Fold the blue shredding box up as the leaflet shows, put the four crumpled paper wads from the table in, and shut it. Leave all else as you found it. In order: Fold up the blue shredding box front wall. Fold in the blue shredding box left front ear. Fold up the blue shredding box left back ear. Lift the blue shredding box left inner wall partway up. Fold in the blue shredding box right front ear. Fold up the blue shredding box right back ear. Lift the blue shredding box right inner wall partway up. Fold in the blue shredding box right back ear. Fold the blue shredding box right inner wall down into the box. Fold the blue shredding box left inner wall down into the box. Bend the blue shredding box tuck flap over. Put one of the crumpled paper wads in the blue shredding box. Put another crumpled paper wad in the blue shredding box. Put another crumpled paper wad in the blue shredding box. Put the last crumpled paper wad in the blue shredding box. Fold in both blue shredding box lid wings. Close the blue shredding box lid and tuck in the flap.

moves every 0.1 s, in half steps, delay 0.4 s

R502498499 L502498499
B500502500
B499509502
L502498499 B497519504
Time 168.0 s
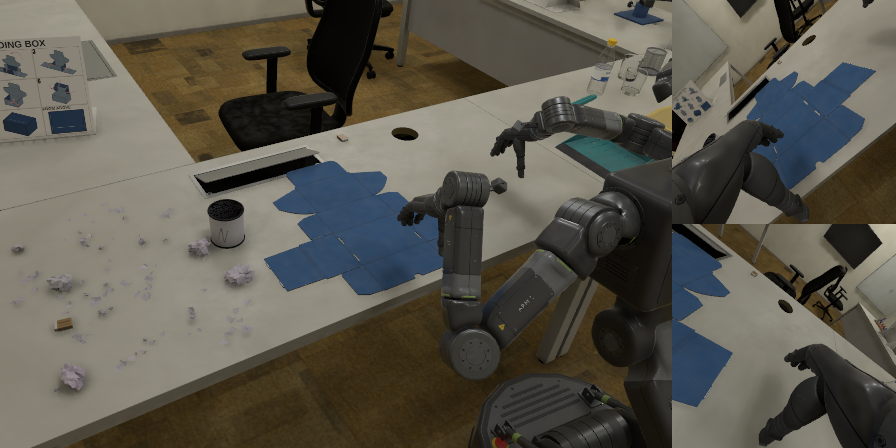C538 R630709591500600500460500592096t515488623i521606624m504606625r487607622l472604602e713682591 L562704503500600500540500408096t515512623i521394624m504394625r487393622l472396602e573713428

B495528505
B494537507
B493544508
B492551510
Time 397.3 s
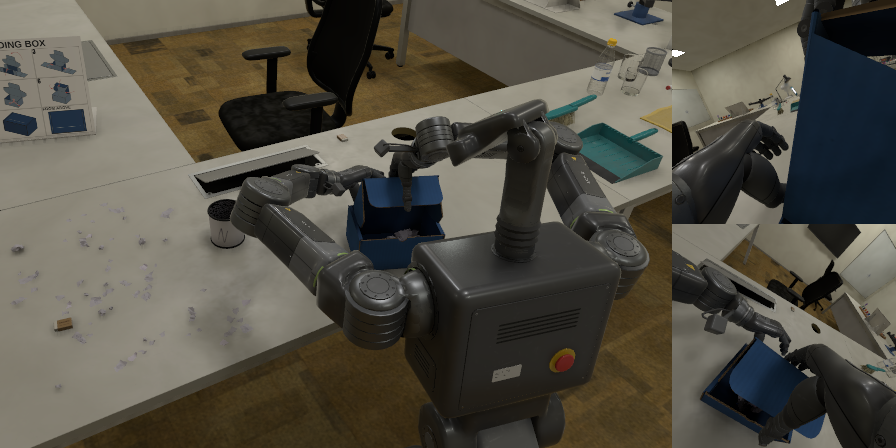C538 R547690524500600501482499598096t515488623i521606624m504606625r487606621l473603603e626658521 L539720558563577508442553438048t515485624i521422625m504422625r488422622l472419609e472668473

R507504500i500487500m500487500r500487500l500491504e511484498 L517498490500512500500
R505504497t500507500i500503500m500487500r500487500l500490503e508484498 L518498491500512500500
R501504495m500502500r500487500l500489501e503486498 L518496491500510500500
R501504495t500503498r500493500l500495500e503486498 L515498491500510500500
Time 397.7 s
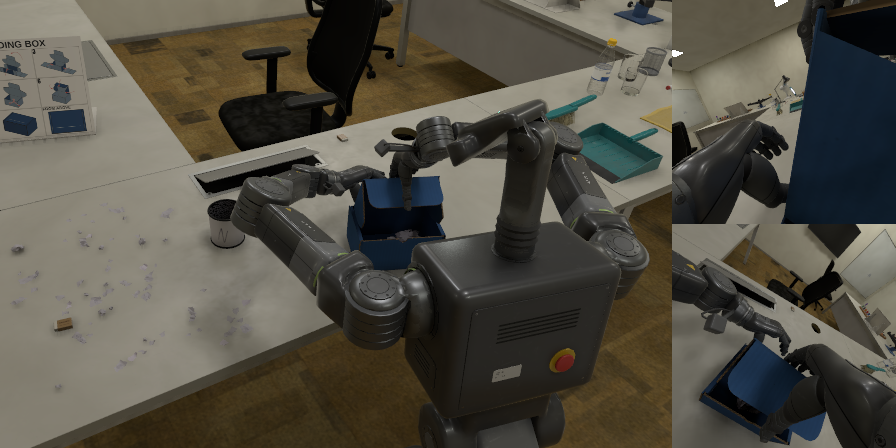C538 R547690524500600500482500598091t515494624i521600625m504600625r487600621l472598606e626658521 L539720558563577507441553439048t515485624i521422625m504422625r488422622l472419609e473668473

R501506495500502500500t500508500r500500501l500496500e502490499
R500504496m500499500r500508500e501486497
R501506497t500507500i500495501m500495500l500509499
R501504497t500505500r500504500l500509499
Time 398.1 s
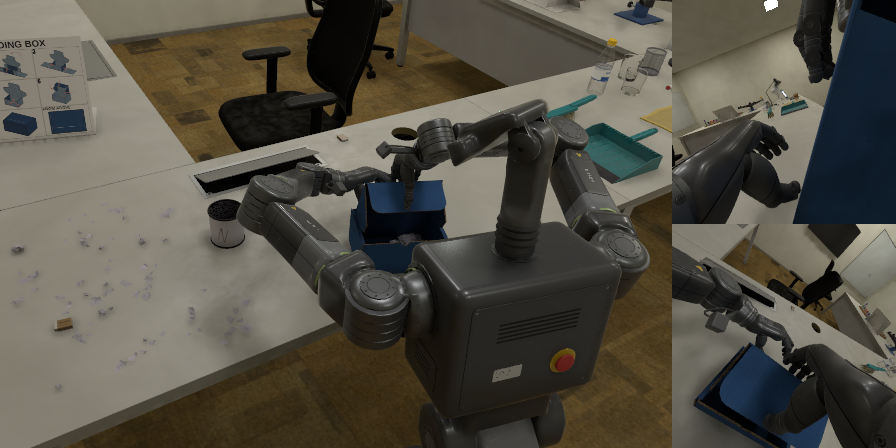C538 R548691524500600500482500598078t515503624i521601625m504591625r487584621l472584609e628654521 L543720556563577502437553444048t515485624i521422625m504422625r488422622l472419609e475669475

R502508496t500506500i500494501m500495501r500498500l500506499
R501506497500502500500t500504500i500496500m500496500r500499500l501499500
R501508497t500504500m500496500r500499500
R501508497i500498500m500496500r500499500l500498501
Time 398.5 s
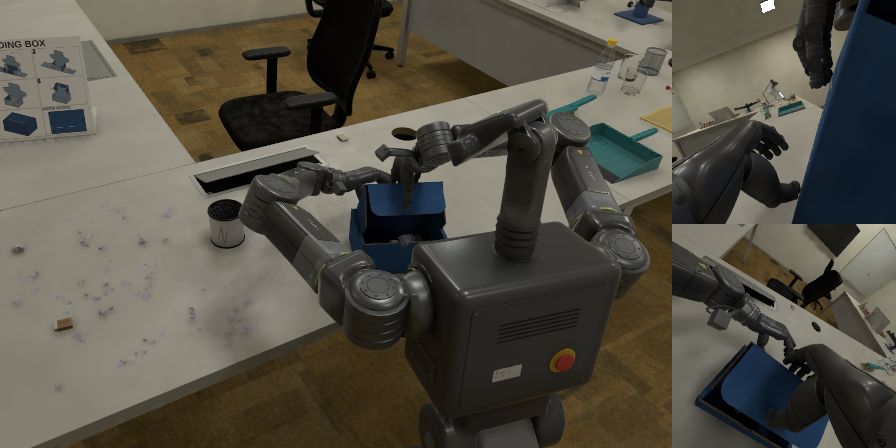C538 R548692523500600500483500599069t515511624i521598626m504592625r487590621l472589609e628652521 L543720556564577501436553445048t515485624i521422625m504422625r488422622l472419609e476669476

R502506499t500504500i500498500l500498501
R501504502503500501500m500496501
R501504502505500501500t500504499i500498499m500497500r500499500l500498500
R501504502t500504499m500497500l500498500
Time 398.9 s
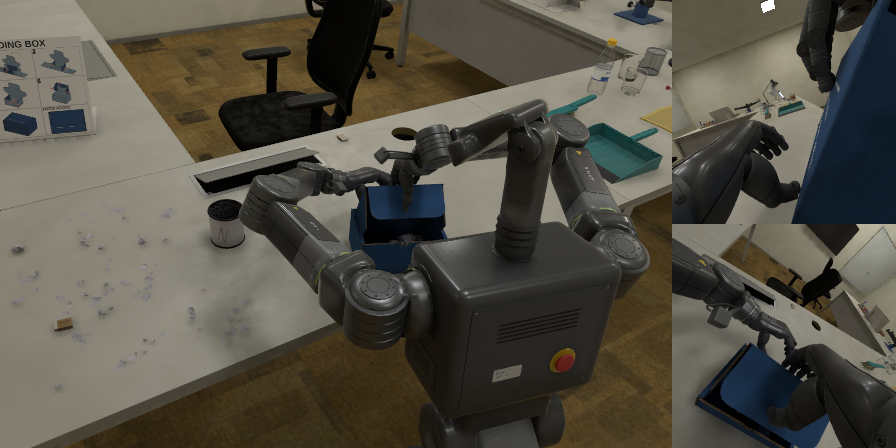C538 R548694523500600501484499599062t515514625i521593626m504589625r487589621l473590609e628652521 L543720556564577500436553445048t515485624i521422625m504422625r488422622l472419609e476669476

R501504502503502501500t500504500i500498500m500497500r500499500l500498499
R501504502504502500500t500505500i500497500m500496500r500499500l500498500
Rl500498500
R499500498501500502500t500505499m500496500r500499500
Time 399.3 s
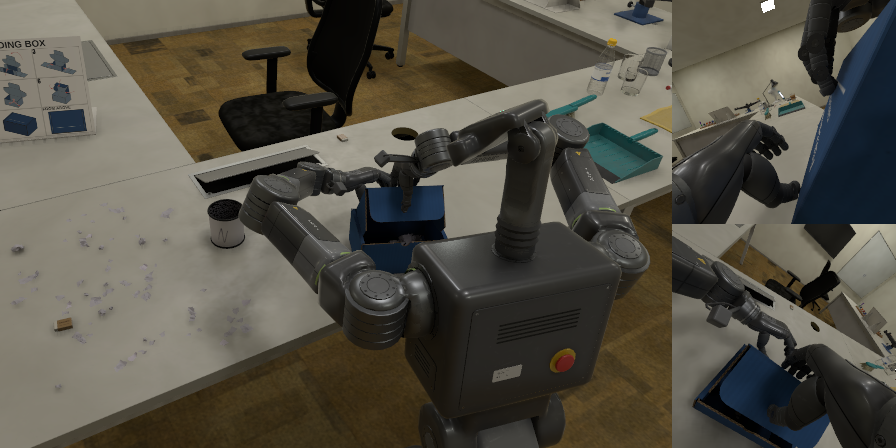C538 R548695524499600503484497599057t515516624i521590626m504586625r487587621l473587610e628653521 L543720556564577500436553445048t515485624i521422625m504422625r488422622l472419609e476669476

R501500497t500505499i500498500m500496500l500498500
Rm500495500r500499500l500498500
Ri500498500
Rm500495500r500499500l500499500
